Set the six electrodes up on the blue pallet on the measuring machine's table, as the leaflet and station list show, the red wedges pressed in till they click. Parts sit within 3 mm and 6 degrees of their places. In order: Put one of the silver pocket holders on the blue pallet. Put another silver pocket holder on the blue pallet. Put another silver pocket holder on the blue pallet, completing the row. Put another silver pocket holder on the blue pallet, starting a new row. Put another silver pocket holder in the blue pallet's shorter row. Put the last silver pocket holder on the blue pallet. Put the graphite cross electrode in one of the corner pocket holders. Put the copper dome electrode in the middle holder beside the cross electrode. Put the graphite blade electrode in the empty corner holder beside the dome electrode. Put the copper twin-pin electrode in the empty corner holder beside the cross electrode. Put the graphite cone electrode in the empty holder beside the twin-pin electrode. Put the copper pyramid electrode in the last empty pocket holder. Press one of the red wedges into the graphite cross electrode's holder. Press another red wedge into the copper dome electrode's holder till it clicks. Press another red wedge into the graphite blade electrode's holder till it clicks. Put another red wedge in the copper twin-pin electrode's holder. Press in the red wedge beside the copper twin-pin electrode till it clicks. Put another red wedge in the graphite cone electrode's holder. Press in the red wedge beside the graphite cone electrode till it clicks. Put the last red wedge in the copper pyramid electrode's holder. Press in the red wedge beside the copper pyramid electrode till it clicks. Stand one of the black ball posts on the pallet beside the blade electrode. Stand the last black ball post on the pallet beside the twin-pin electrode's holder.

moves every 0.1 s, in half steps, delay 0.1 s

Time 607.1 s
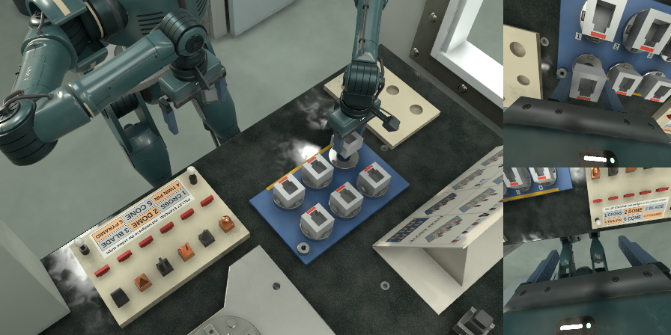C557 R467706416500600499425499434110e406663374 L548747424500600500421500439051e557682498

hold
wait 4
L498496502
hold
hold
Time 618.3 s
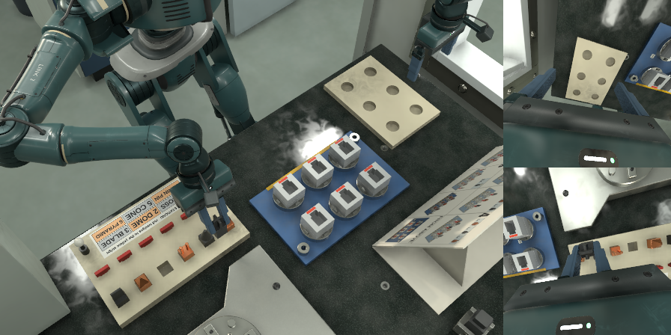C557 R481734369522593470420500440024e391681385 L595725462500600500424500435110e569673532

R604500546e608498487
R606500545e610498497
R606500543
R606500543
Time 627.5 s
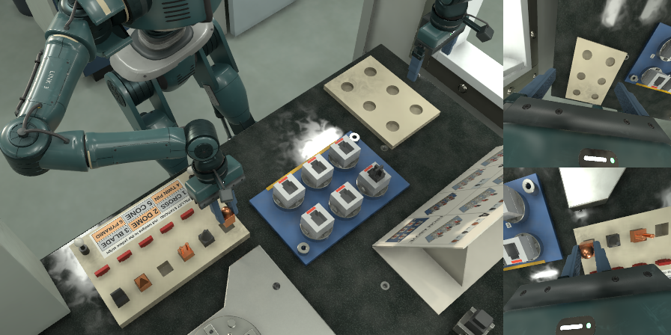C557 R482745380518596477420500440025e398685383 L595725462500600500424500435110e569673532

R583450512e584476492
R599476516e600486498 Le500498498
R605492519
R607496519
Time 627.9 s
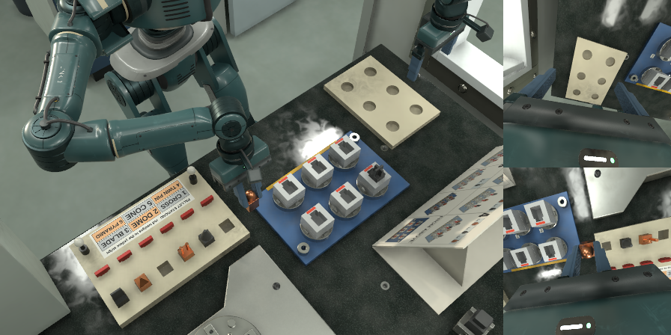C557 R497734383517596477420500440025e413680382 L595725462500600500424500435110e569673532

R607494519
R607498521
R607498519
R607498519
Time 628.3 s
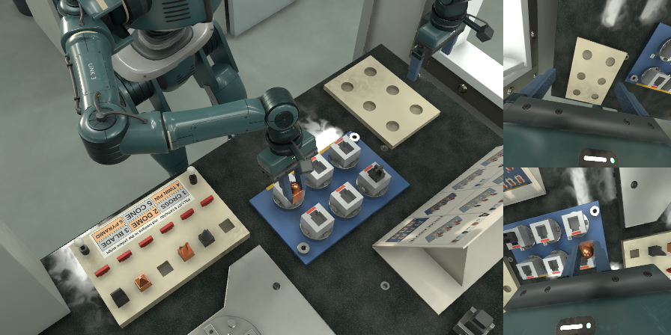C557 R520733387517596477420499440025e436680386 L595725462500600500424500435110e569673532

R603500518
R595502516
R575508513
R548514508
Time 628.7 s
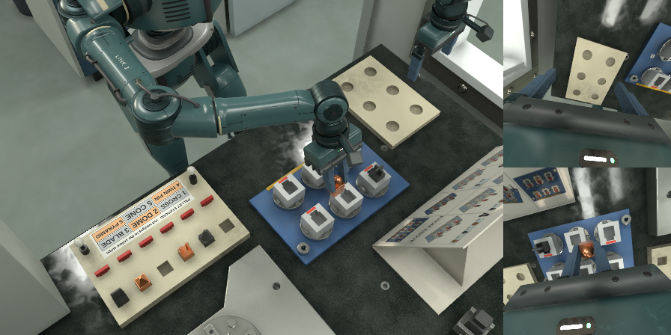C557 R541733391517596477420500440025e457681397 L595725462500600500424500435110e569673532

R522516503
R506512500
R500508500
R500504500
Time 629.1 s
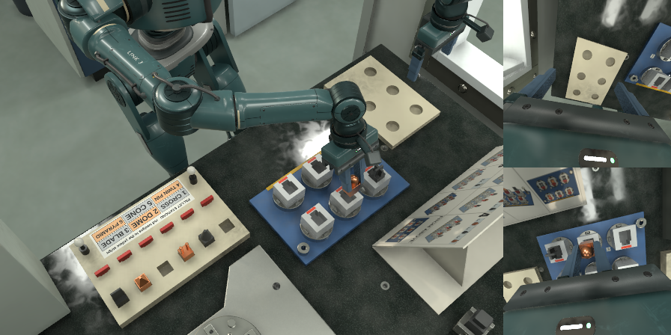C557 R548736392517596477420500440025e463683401 L595725462500600500424500436110e569673532

R500502500
hold
R500500500
hold
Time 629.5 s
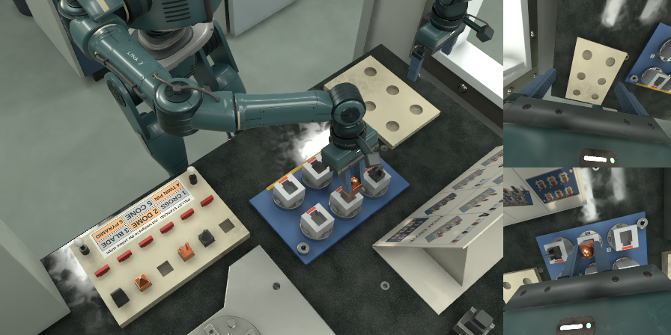C557 R548737392518596477420500440025e463683401 L595725462500600500424500435110e569673532

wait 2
R498512500
R496526500
R496538498
R500536500
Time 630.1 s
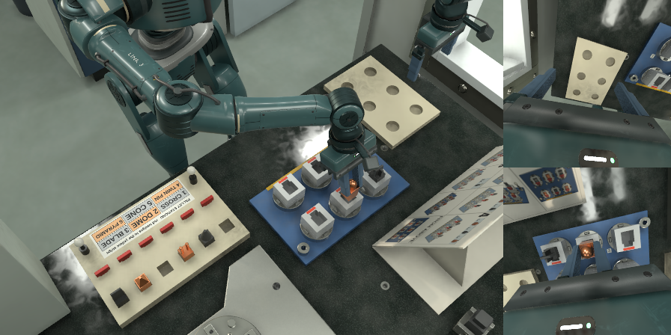C557 R548741392517596477420500440025e463685401 L595725462500600500424500435110e569673532

R500532500
R500526502
R500514500
hold
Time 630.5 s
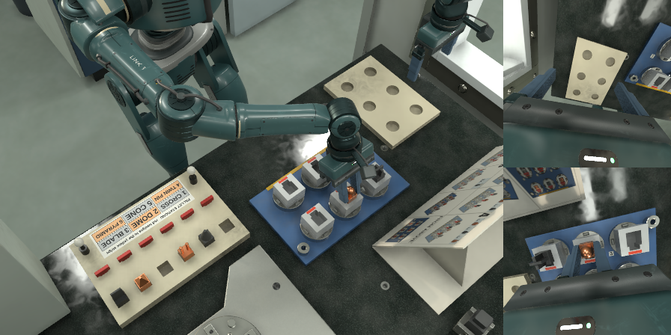C557 R548748392518596477420500440025e463688402 L595725462500600500424500435110e569673532

hold
R500502500500500500516
hold
hold
hold
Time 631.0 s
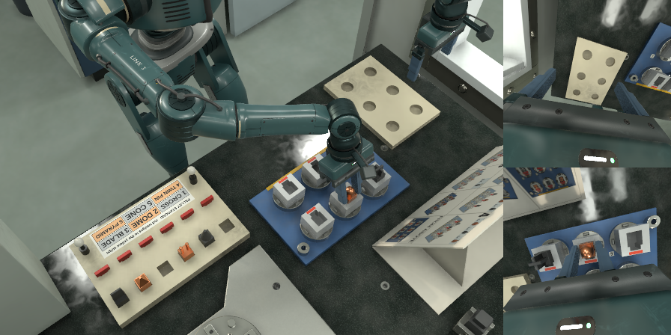C557 R548748392518596477420500440035e463689402 L595725462500600500424500435110e569673532

hold
hold
R500492500
R500478500
R500460500
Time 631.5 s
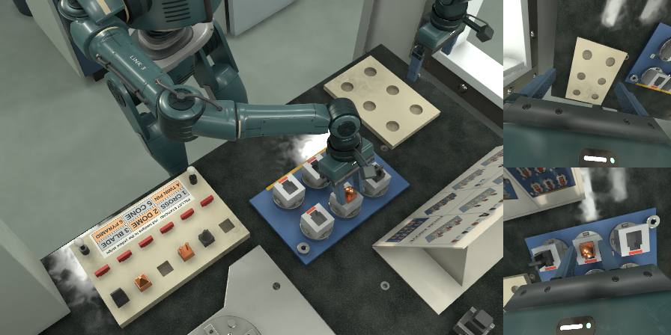C557 R548747392518596477420500440041e463688402 L595725462500600500424500435110e569673532

R500442500
R490438494
R473444487
R445464474
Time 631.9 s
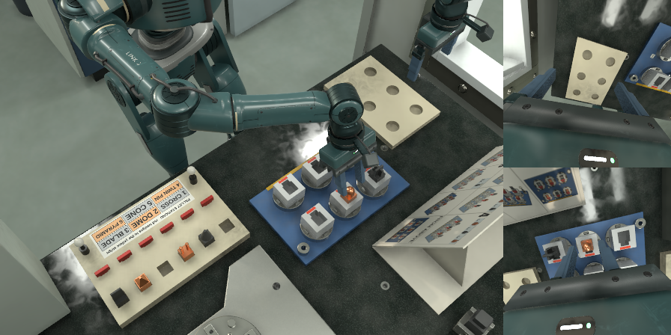C557 R546736391518596476420500440041e462683401 L595725462500600500424500435110e569673532

R418480464
R402494456
R398500454
R394504455
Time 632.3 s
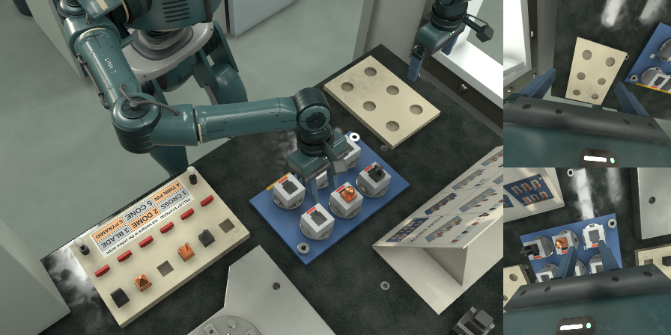C557 R529732384518596476420500440041e447680390 L595725462500600500424500436110e569673532

R394504455
R396504454
R396504454
R396504454
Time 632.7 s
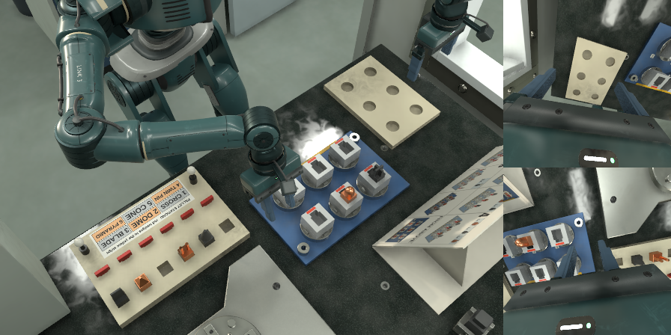C557 R507733374518595476420500440041e424680383 L595725462500600500424500435110e569673532

R394504455
R394504457
R396504454
R396502454
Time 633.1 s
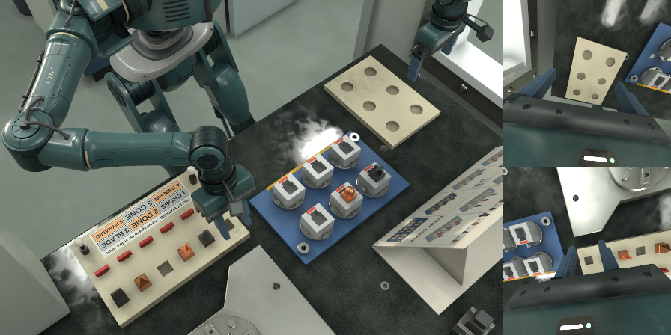C557 R484733365518596477420500440041e402681383 L595725462500600500424500435110e569673532

R394502455
R394504455
R394504455
R396504454
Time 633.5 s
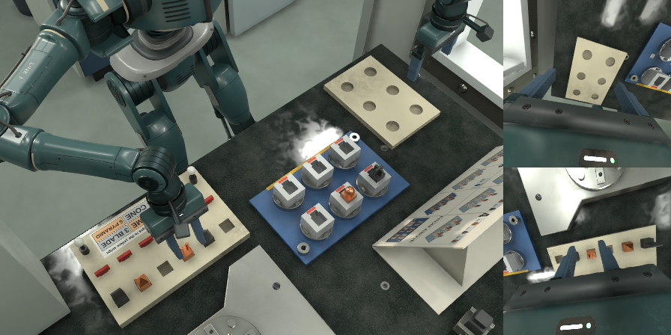C557 R462734355518596477420500440041e382682388 L595725462500600500424500435110e569673532

R396502454
R396504456
R396508456
R406518460500500502500
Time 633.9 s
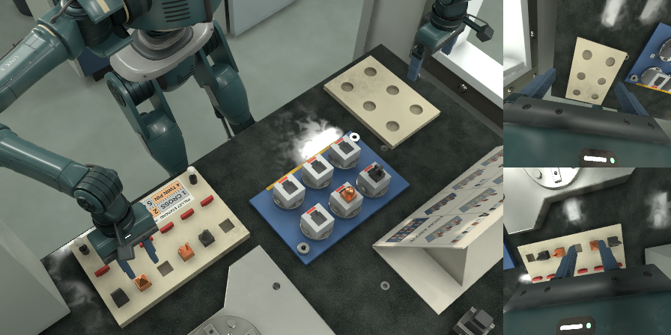C557 R441735346518595477420501440041e367682396 L595725462500600500424500435110e569673532

R427532469
R455538482
R480530491
R494518496
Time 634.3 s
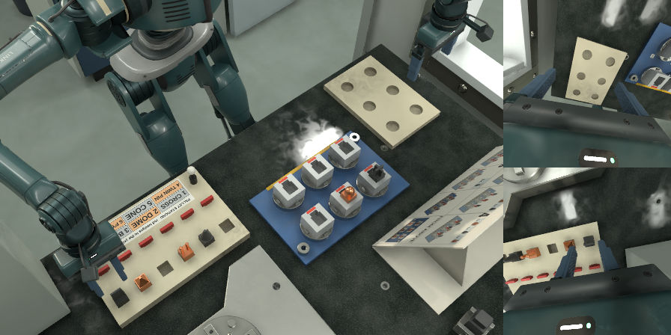C557 R427741340518596477420500439041e360682401 L595725462500600500424500435110e569673532

R500510500
R502506502
R502504502
R500502500
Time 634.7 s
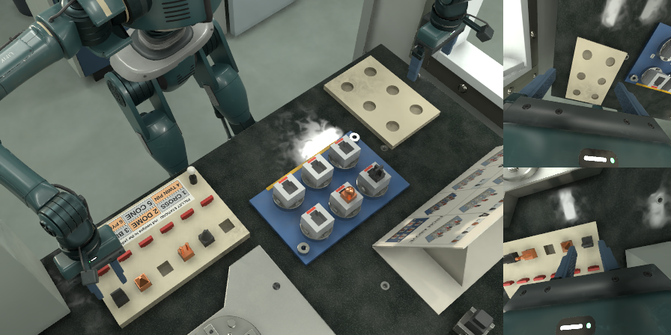C557 R427743340518596477420500440041e360682401 L595725462500600500424500435110e569673532

hold
hold
hold
R506516498
R510536496
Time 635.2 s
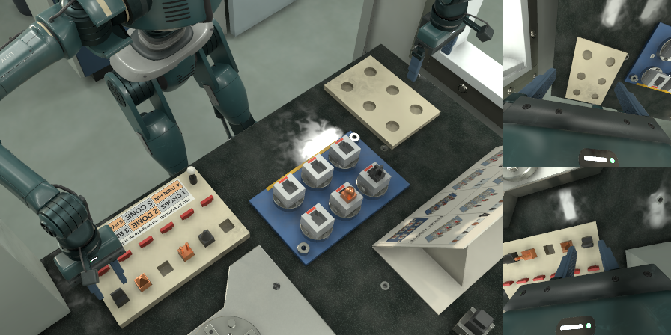C557 R427744340518596477420500440041e360682401 L595725462500600500424500435110e569673532

R506552496
R502558498
R500550500
R498536500
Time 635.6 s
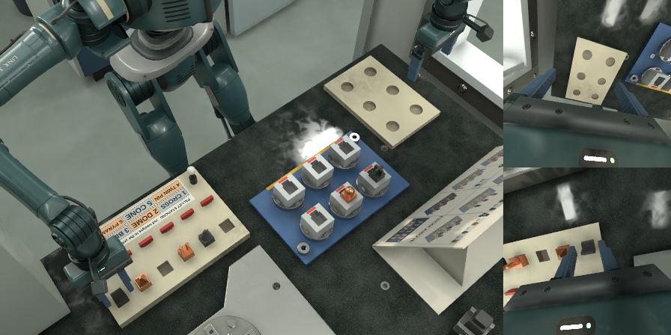C557 R429755339518596477420500440041e363684399 L595725462500600500424500436110e569673532

R498520500
hold
hold
R500498500500500500460
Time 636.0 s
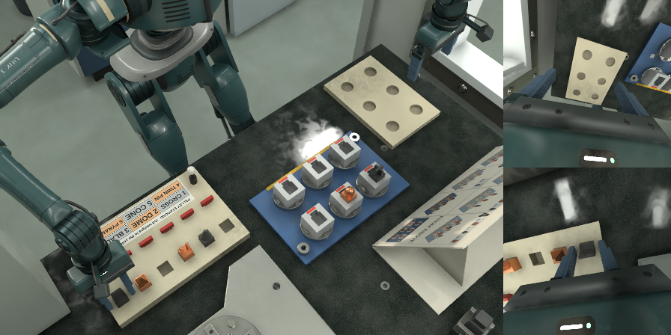C557 R428758339518596477420500440041e363684399 L595725462500600500424500436110e569673532

hold
hold
hold
hold
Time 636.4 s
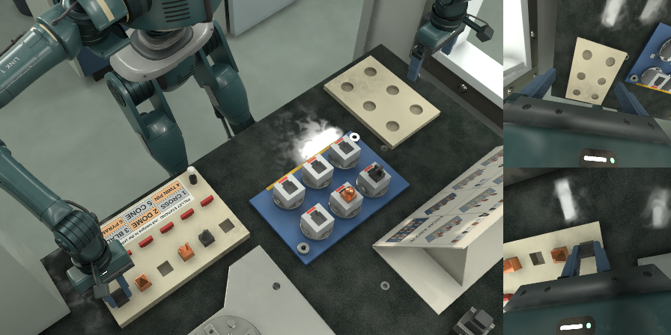C557 R428758339518596477420500440024e363684399 L595725462500600500424500435110e569673532

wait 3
R502480500
R502456500
R506424502
R512406505
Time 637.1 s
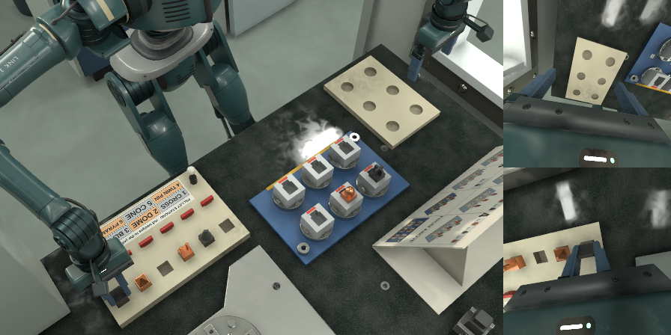C557 R429754339518596477420500440024e363684399 L595725462500600500424500435110e569673532

R537408512
R563430521
R587458532e543492468 Le498500500
R602482538
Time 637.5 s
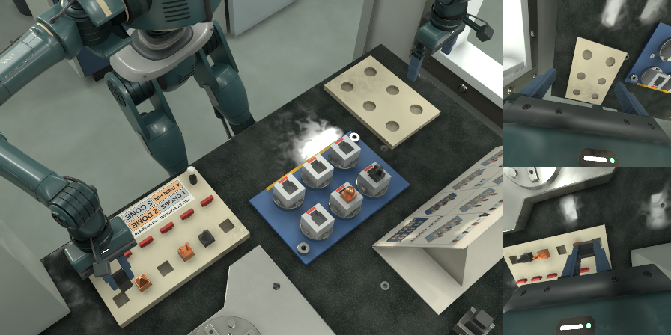C557 R435736342518596477420500440024e364682398 L595725462500600500424500435110e569673532

R608492539
R606500541
R608500541500500498500
R608500541
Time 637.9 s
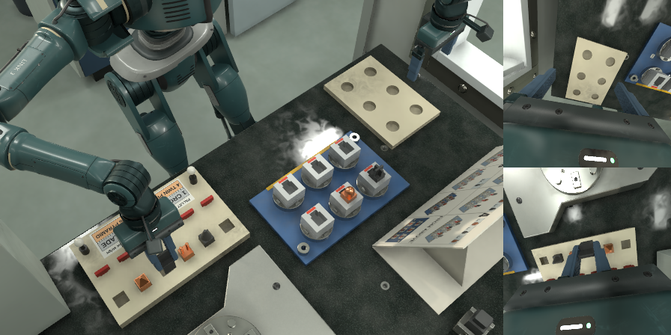C557 R457733350517596477420500440024e377681390 L595725462500600500424500435110e569673532

R608500541
R606498541
R608498541
R608498541e600496488
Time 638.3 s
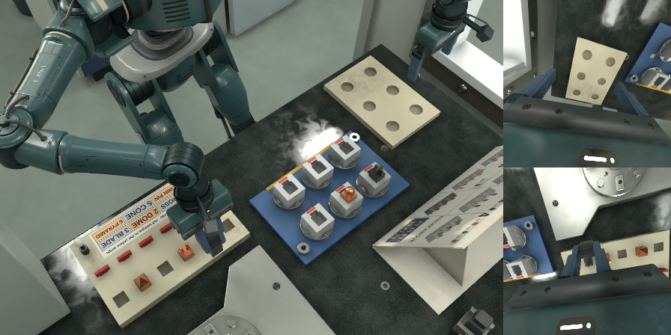C557 R479733359517596477420500440024e395681384 L595725462500600500424500435110e569673532

R606500541e600494494
R606500541500500498500e600494502 Le500504502
R606500541
R604498542
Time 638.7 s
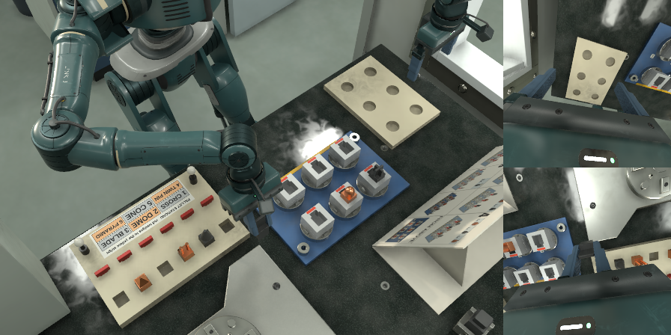C557 R502733368517596477420500440024e417680382 L595725462500600500424500436110e569673532

R604498542
R598502538
R579510531
R555516522
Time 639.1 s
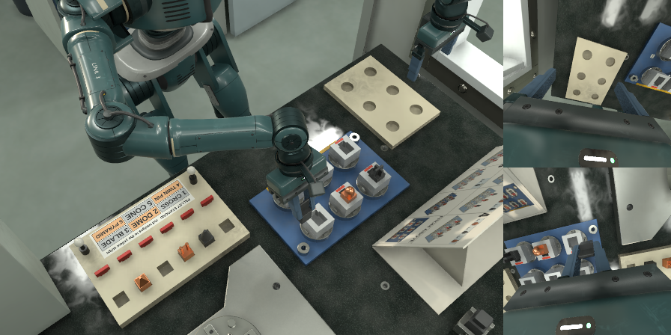C557 R524733376517596477420500440024e439681387 L595725462500600500424500435110e569673532

R526516509
R508512502
R500508500
R498506500
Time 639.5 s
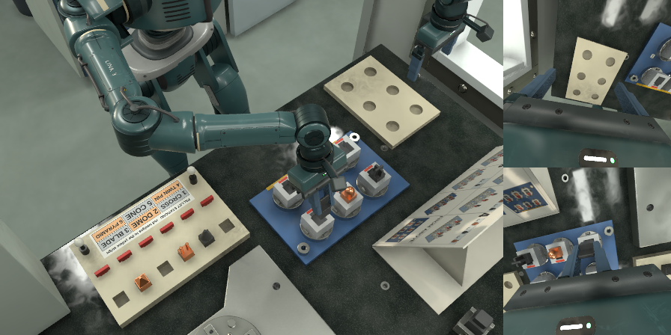C557 R531736379518596477420500440024e446682390 L595725462500600500424500436110e569673532

R498504500
hold
R500502500
hold
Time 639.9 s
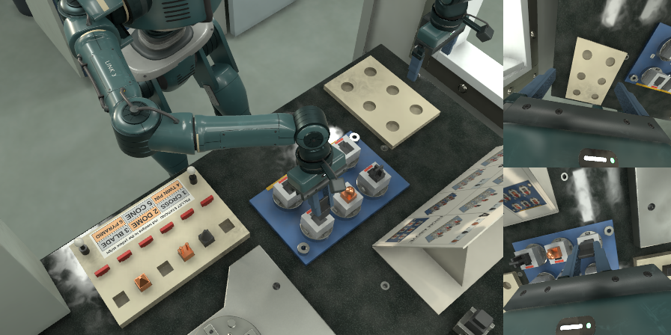C557 R531737379518596477420500440024e446683390 L595725462500600500424500435110e569673532

hold
hold
R498512500500498500500
R498526498
R498538498
